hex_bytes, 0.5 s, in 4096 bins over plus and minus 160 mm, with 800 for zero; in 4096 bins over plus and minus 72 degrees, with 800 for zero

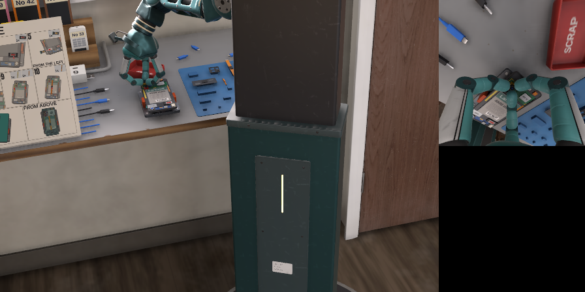R -247 948 1755, 0 100 0, 88 0 48, 11, tips 0 -13 137, 12 7 137, -12 7 137. Base. Camera 979, -3 55 83, 100 5 0

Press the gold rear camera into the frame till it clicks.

7FF7FF840800800800FFF800800800800800800800800800800800800
